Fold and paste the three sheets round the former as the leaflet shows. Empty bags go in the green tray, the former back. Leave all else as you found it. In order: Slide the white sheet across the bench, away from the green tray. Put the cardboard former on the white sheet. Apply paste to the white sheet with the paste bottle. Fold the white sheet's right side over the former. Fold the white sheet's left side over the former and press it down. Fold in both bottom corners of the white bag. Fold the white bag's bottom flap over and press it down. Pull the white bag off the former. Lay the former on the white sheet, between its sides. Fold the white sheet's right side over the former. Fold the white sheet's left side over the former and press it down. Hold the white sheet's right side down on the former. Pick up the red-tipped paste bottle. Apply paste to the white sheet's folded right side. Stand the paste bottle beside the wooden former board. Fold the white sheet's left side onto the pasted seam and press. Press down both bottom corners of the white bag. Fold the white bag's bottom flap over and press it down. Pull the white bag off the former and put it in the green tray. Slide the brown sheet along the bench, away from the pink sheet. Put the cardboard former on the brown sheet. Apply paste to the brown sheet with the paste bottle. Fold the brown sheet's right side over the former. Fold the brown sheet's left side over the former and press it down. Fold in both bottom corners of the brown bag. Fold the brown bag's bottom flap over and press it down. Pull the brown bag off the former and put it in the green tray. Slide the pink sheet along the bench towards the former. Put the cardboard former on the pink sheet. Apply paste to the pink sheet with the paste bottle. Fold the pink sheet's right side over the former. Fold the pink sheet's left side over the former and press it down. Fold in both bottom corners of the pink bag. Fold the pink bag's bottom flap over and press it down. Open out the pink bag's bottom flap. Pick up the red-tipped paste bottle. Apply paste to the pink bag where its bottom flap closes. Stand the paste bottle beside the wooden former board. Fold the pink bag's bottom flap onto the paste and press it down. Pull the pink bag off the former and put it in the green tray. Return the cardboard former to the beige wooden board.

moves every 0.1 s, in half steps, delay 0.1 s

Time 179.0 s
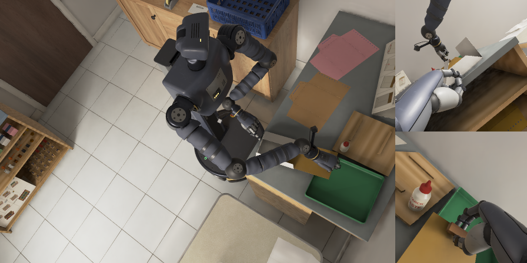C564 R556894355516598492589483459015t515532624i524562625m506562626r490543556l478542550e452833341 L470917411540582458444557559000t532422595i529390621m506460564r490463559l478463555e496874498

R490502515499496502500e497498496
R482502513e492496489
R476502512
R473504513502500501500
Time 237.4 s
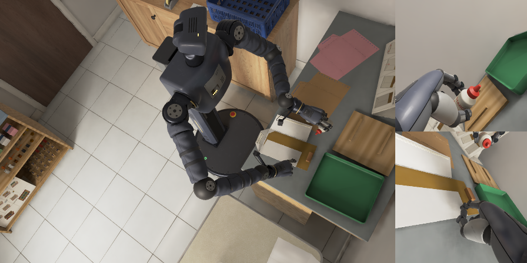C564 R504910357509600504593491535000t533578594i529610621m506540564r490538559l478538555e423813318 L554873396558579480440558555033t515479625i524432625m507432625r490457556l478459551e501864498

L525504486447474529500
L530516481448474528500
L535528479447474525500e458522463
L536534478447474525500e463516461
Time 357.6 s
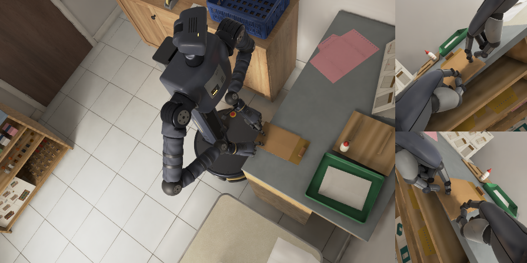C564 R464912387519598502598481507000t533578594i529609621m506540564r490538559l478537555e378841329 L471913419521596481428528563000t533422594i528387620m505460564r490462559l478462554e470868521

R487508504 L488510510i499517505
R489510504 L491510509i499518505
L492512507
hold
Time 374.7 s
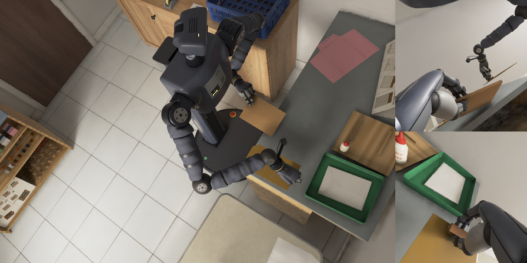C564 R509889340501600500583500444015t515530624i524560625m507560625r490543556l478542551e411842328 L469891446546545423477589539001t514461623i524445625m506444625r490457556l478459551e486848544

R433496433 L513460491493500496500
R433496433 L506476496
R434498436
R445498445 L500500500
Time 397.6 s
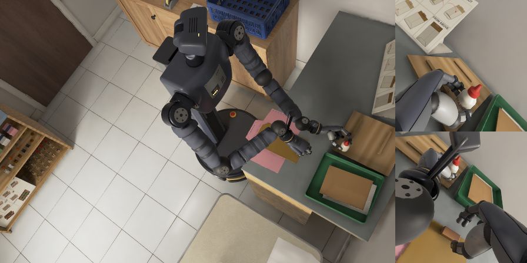C564 R524896377502600499585498447037t515521624i523573625m506573626r490540566l478539559e432853348 L577898380548535419414501449033t515480624i523432626m506432625r490460560l479459554e488869471

R455460455488508487500e457492461 L482456513527512487500r500499497l500500498e507506539
R445476445483514485500e445496461 L473456518541518480500e512504551
R439490438479518483500e435500470 L467458521552522477500e521498560
R436498436479518483500e430502474 L464460522555524474500t500487498r499499499l500499499e530490560
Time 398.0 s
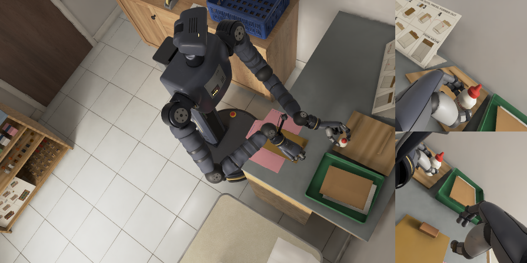C564 R514889366512598488579483441037t515521624i523573625m506573626r490540566l478539559e420852340 L572889383544549425410522461033t515480624i523432626m506432625r491459557l479459552e491869482

R437500435479518480500e428500478 L464462522556526472500
R437500435479520480500e429498480 L464462522558526473500
R436500436478520482500e434496485 L464462522558526473500r500498499
R436502436478520482500e435494487 L465462521558526473500
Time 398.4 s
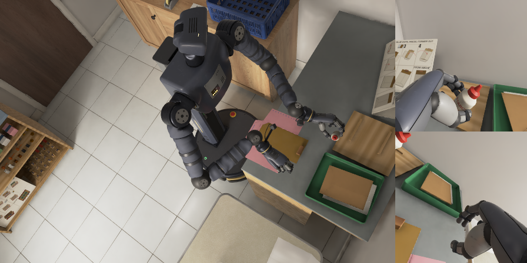C564 R502888353522593472568465435037t515521624i523573625m506573626r490540566l478539559e407852336 L565882388543568441412547490033t515480624i523432626m506432625r490458556l478458551e497866491

R437502435478520482500e438492489 L465464521558526473500
R437502435479520480500e443490489 L465470521556526472500
R437502435477520479500e446488491 L467482521555526471500
R437502435478520482500e451488495 L470498519554526469500
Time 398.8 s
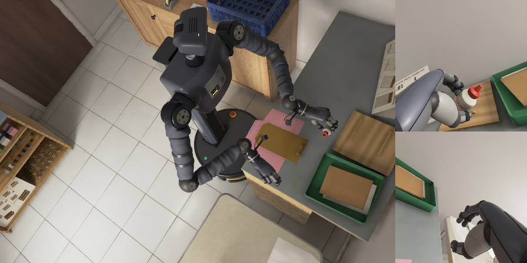C564 R488888337530583453551445434037t515521624i523572625m506573626r490540566l478539559e393850333 L557875394549580465425559530033t515480624i523432626m506432625r490457556l478458551e507860499

R439502438479520483500e459488497 L473510518554526469500
R448502447481516484500 L477518520552526468500
R461502458484512487500 L478524518552528468500
R479500476492508494500 L478526518553528466500
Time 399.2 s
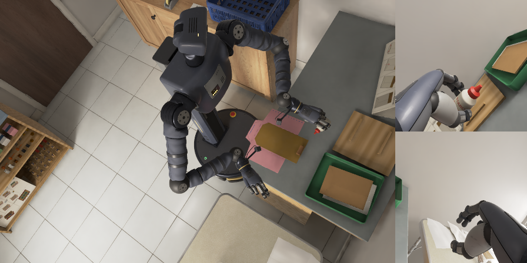C564 R474888322533569436532428439037t515521624i523572625m506573626r490540566l478539559e383847332 L551877400566575489453552571033t515480624i523432626m506432625r490457556l478458551e513853504

L477526520552528468500
L478526522552528468500e519478512
L476526521552528468500e519480507
L476526521552528468500e515484505
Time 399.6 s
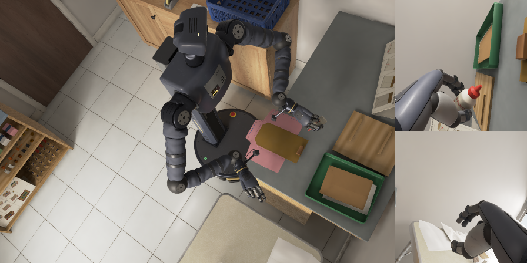C564 R473888320533567433529426440037t515521624i523572625m506573626r490540566l478539559e382847332 L547882404580561499478530593033t515480624i523432626m506432625r490457556l478458551e516850506

L476528521552526468500e512486504
L479528523550526467500e510486503
L479528523550526467500e510488503
L481522520543524472500e509490500
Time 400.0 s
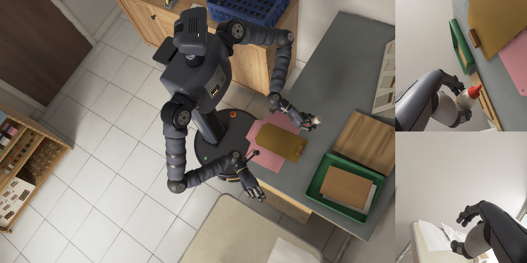C564 R473888320532567433529426439037t515521624i523572625m506573626r490540566l478539559e382847332 L541888409594535501504489599033t515480624i523432626m506432625r490457556l478458551e519846507

L486516515535518479500
L493510510520510488500
hold
hold
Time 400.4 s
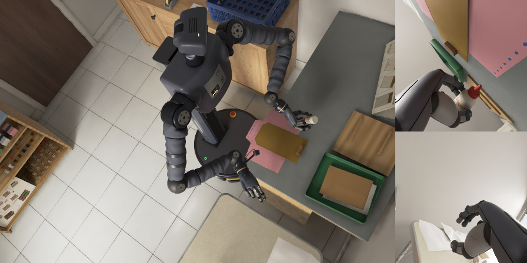C564 R473888320532567433529426439037t515521624i523572625m506573626r490540566l478539559e382847332 L539890412597522496512467594033t515480624i523432626m506432625r490457556l478458551e520845507

hold
Rt505502500i501504501
Rt529516498i502520500m500512502r500499505l500500501
Rt548537485i503549489m500535503r498509534l500500516
Rt547555468i502558477m499564488r494551554l492522541
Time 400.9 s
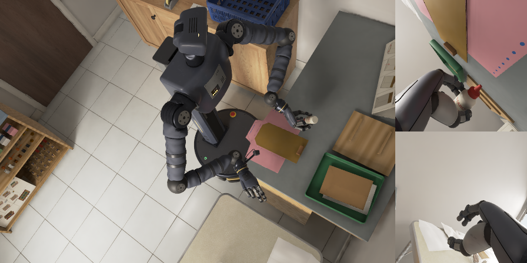C564 R473888320532567433529426439039t533528625i525585626m506580627r490539570l478539560e382847332 L539890412597522496512467594033t515480624i523432626m506432625r490457556l478458551e520845507

Rt520562456i501546474m498564476r492596531l483565536
Rt492551462i500521485m498542476r495589501l480579509
Rt489527478i500509491l488560485
Rt495509492i500502498m500503497l497525484
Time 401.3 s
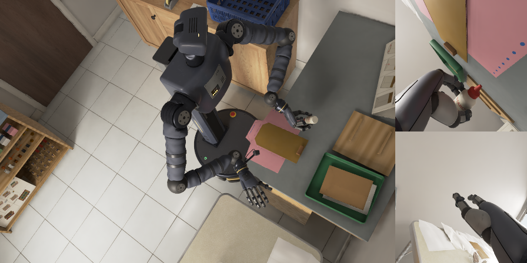C564 R473888320532567433529426439032t564598578i526640601m504649606r483632609l460608597e382847332 L539890412597522496512467594033t515480624i523432626m506432625r490457556l478458551e520845507

Rt497496506i501494506m500474517r500493505l500505496
Rt492488515i502486513m500419516r503446517l503478514
Rt482482518i502474519m501395477r506406490l512434511
Rt475482513i502480513m501422441r506415450l517420478
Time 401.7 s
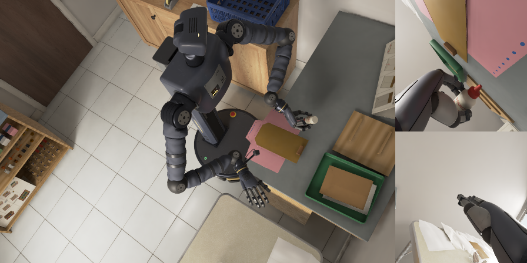C564 R473888320532567433529426439000t552590589i528627612m504571620r486581620l465593603e382847332 L539890412597522496512467594033t515480624i523432626m506432625r490457556l478458551e520845507

Rt480491505r504455442l513444453
Rt490495501i500492504r501491466l508481461
Rt498497500m500500494l503499484
Rt500497501m500500498r500501494l501501495
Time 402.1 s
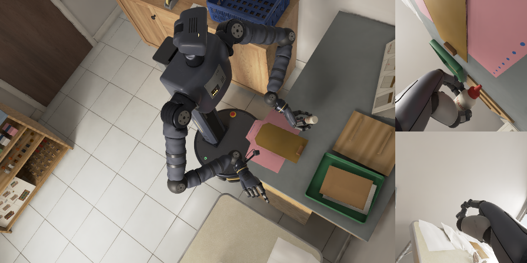C564 R473888320532567433529426439000t533581594i529612620m505540565r490536563l477537559e382847332 L539890412597522496512467594033t515480624i523432626m506432625r490457556l478458551e520845507

Rt500498501l501501496 L500506500
Rt500499500l500501498 L499520502
Rl500500499 L499530502
L499534502
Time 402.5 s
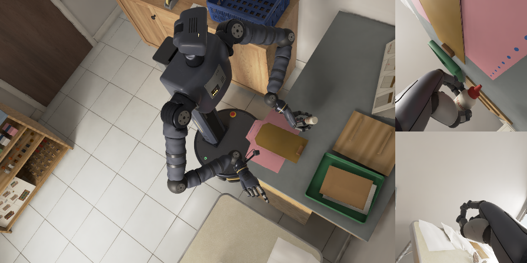C564 R473888320532567433529426439000t533578594i529610622m505540564r490537559l478538555e382847332 L539893412597522496512467594033t515480624i523432626m506432625r490457556l478458551e519846507

L496530503
L491520504
L487510507
L483506512
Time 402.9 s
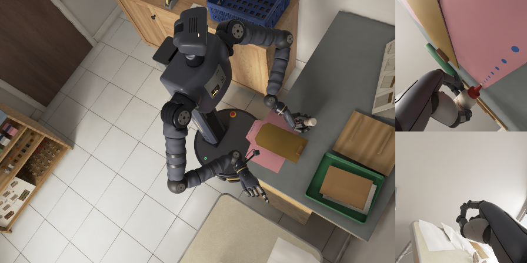C564 R473888320532567433529426439000t533578594i529610622m505540564r490537558l478538555e382847332 L538899413597522496512467594033t515480624i523432626m506432625r490457556l478458551e517848507

L479502514t502487498
L479500514
L478500513
L478500513e498500504
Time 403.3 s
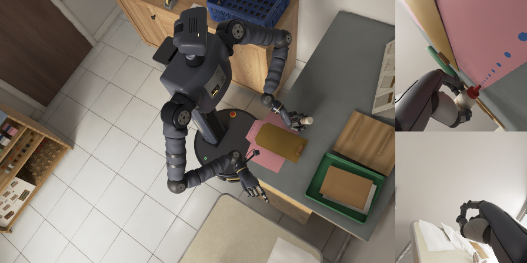C564 R473888320532567433529426439000t533578594i529610622m505540564r490537558l478538555e382847332 L534899416597523496512467594033t515480625i523432626m506432625r490457556l478458551e516849509

L478500513
L478500513
L477502515
L478500513
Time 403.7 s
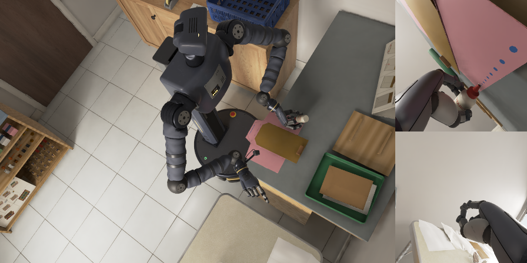C564 R473888320532567433529426439000t533578594i529610622m505540564r490537558l478538555e382847332 L528899419597523496512467594033t515480625i523432626m506432625r490457556l478458551e514850511

L477500515
L479500516
L478500513
L478502513
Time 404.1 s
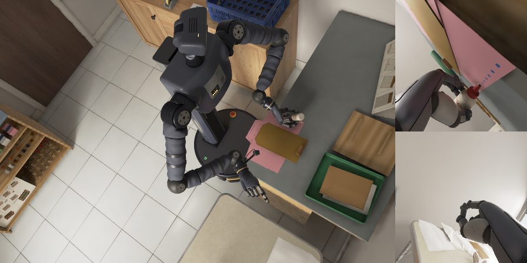C564 R473888320532567433529426439000t533578594i529610622m505540564r490537558l478538555e382847332 L524899422597523496512467594033t515480625i523432626m506432625r490457556l478458551e513851512

L478500513
L478500513
L477500515
L478500513
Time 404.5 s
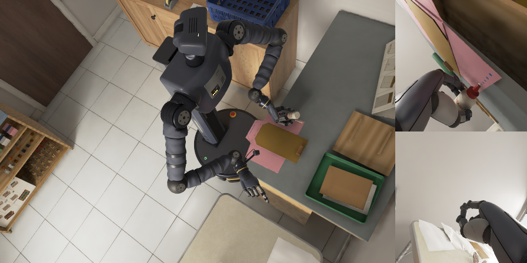C564 R473888320532567433529426439000t533578594i529610622m505540564r490537558l478538555e382847332 L518899425597523496512467594033t515480625i523432626m506432625r490457556l478458551e511852514

L478500513e495502502
L478500513m501507497
L478500513
L477502515
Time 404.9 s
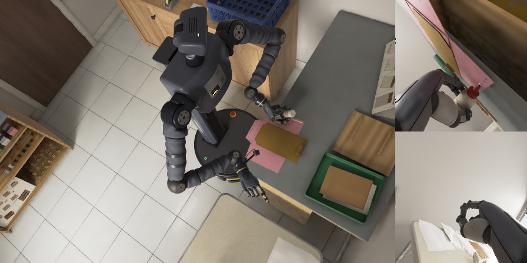C564 R473888320532567433529426439000t533578594i529610622m505540564r490537558l478538555e382847332 L513899428597523496512467594033t515480625i523433626m507432625r490457556l478458551e509853516

L477500515
L478500513
L478500513
L478500513
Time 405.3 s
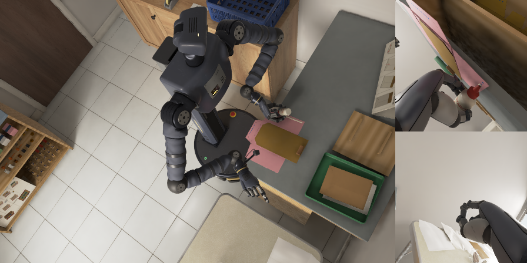C564 R473888320532567433529426439000t533578594i529610622m505540564r490537558l478538555e382847332 L509899431597523496512467594033t515480625i523433626m507432625r490457556l478458551e507853517

L478500513
L478500513
L480498512
L487494509
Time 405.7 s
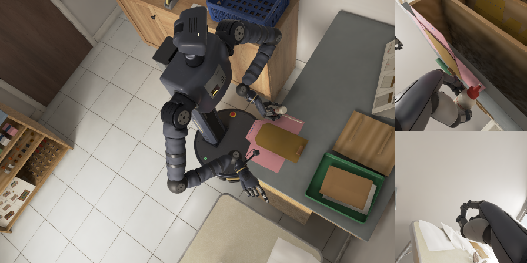C564 R473888320532567433529426439000t533578594i529610622m505540564r490537558l478538555e382847332 L504899434597523496512467594033t515480625i523433626m507432625r490457556l478458551e505854519

L487488503e502502496
L483478494
L471474481
L452476467
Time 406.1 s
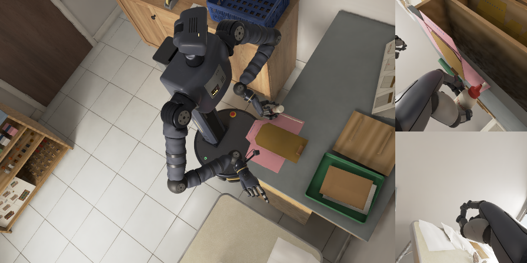C564 R473888320532567433529426439000t533578594i529610622m505540564r490537558l478538555e382847332 L499895433597523496512467594033t516480625i523433626m507433625r490457556l478458551e503857517

L436478454
L428482448e453550434
L430486452e454542435
L440488459
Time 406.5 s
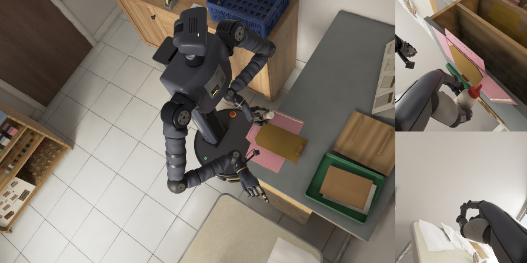C564 R473888320532567433529426439000t533578594i529610622m505540564r490537558l478538555e382847332 L486892423597523496512467594033t516480625i523433626m507433625r490457556l478458551e496864508

L460492473
L483496489
hold
hold
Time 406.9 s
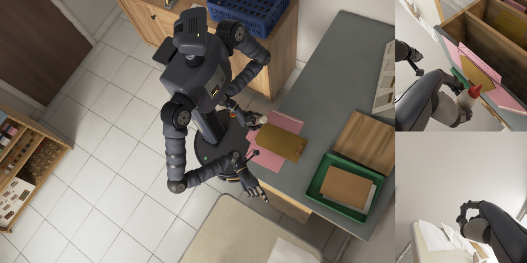C564 R473888320532567433529426439000t533578594i529610622m505540564r490537558l478538555e382847332 L479890419597522496511467594033t516480625i523433626m507433625r490457556l478458551e489869500

L496512494500500496500
L488526487501500489500
L485532486500500487500
L487532487499500488500t499487497m499506498
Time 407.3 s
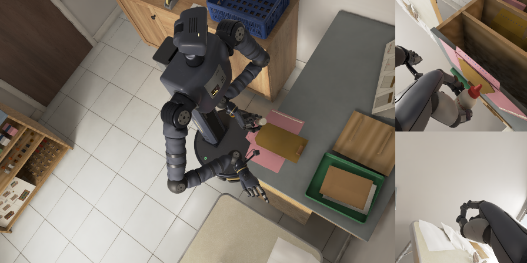C564 R473888320532567433529426439000t533578594i529610622m505540564r490537558l478538555e382847332 L477894417598517496510466594033t516480625i523433626m507433625r490457556l478458551e487870498

L491524487499500493500
L492516489
L491508487
L490502484
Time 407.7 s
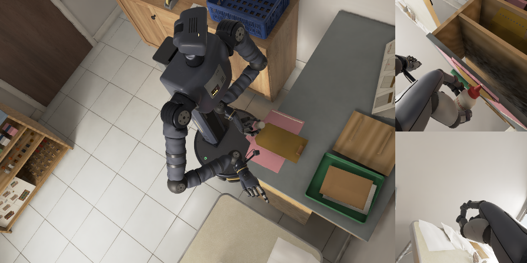C564 R473888320532567433529426439000t533578594i529610622m505540564r490537558l478538555e382847332 L475898414599512496508466594033t515480624i523433626m506432625r490457556l478458551e484872495

L488500483
L490500484e495502479
L490500484
L489500481
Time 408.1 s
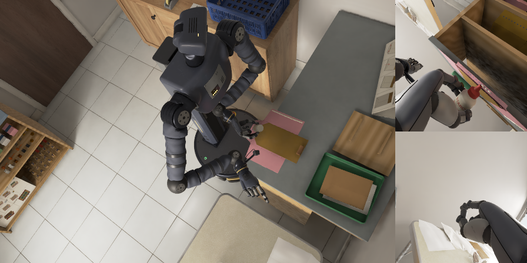C564 R473888320532567433529426439000t533578594i529610622m505540564r490537558l478538555e382847332 L473898410599513496508466594033t515480624i523433626m506432625r490457556l478458551e481873491

L488500483
L488498483
L488500483
L489500481
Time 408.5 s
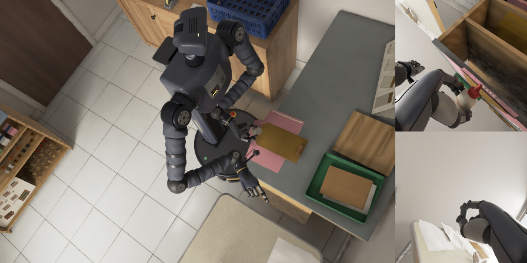C564 R473888320532567433529426439000t533578594i529610622m505540564r490537558l478538555e382847332 L470898406599513496508466594033t515480624i523433626m506432625r490457556l478458551e479873487

L490500484
L490498484
L490496484
L493494487499500502500
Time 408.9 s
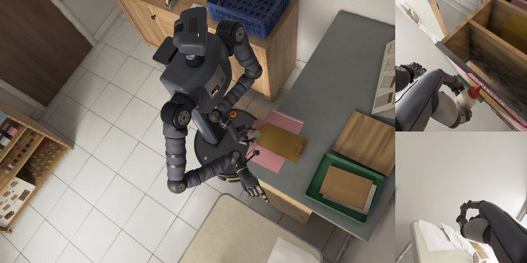C564 R473888320532567433529426439000t533578594i529610622m505540564r490537558l478538555e382847332 L468898402599513496508466594033t515480624i523433626m506432625r490457556l478458551e476874484

L499484493499502506500
L504474497501502512500
L504470500501500512500
L504470500501500512500
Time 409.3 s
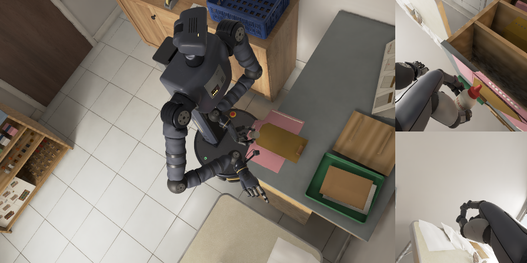C564 R473888320532567433529426439000t533578594i529610622m505540564r490537558l478538555e382847332 L468895401598519496511467594033t515480624i523433626m506432625r490457556l478458551e476874483

L503480499
Le507498495
hold
hold
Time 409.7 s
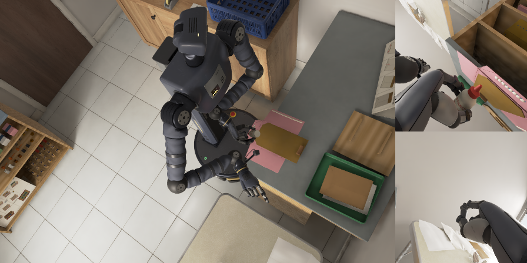C564 R473888320532567433529426439000t533578594i529610622m505540564r490537558l478538555e382847332 L468891401597522495512467594033t515480624i523433626m506432625r490457556l478458551e478874483

L519492498484492505500
L540484496467486512500
L558476496455482518500
L567472496449480521500
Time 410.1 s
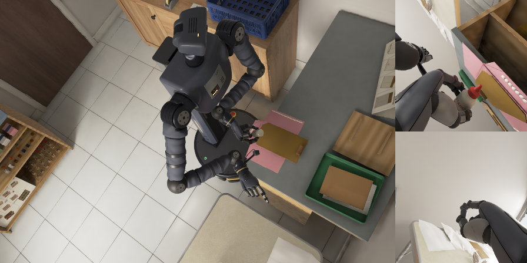C564 R473888320532567433529426439000t533578594i529610622m505540564r490537558l478538555e382847332 L476889400595530499505488599033t515480624i523433626m506432625r490457556l478458551e481873486

L571472493445478521500t501487498e533490523
L571472493442476522500e529490519
L571470493442476522500e524492519
L570470495445478521500e521492517
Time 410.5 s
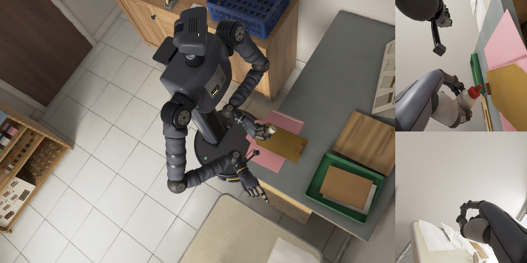C564 R473888320532567433529426439000t533578594i529610622m505540564r490537558l478538555e382847332 L490884399590544499488526596033t516480624i523433626m506432625r490457556l478458551e486871490

L572470496445478521500e517492515
L572470496442476522500e513494511
L570472495442476522500e510496507
L570472495442478522500e507496504
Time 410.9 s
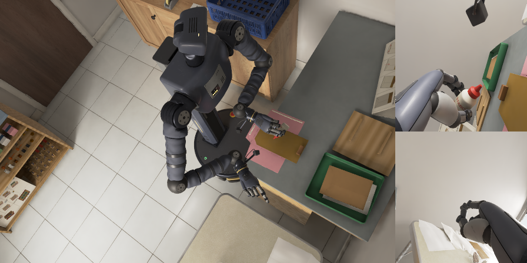C564 R473888320532567433529426439000t533578594i529610622m505540564r490537558l478538555e382847332 L505878398582557492466560572033t516480624i523433626m506432625r490457556l478458551e490869493

L572472496442476522500e506498501
L573476497444476523500
L573484492444478523500
L577494489445482526500
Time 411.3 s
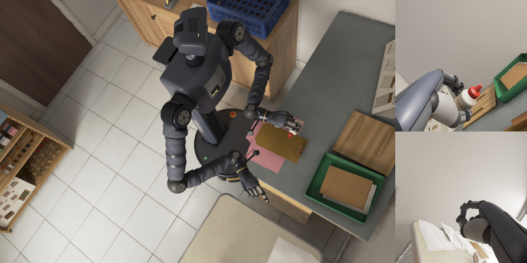C564 R473888320532567433529426439000t533578594i529610622m505540564r490537558l478538555e382847332 L521872396574564479444576534033t516480624i523433626m506432625r490457556l478458551e491869493

L581510485445484529500e507498490
L584522480445486530500e509496487
L586528476444488532500e506498483
L588532477444488532500e505498480
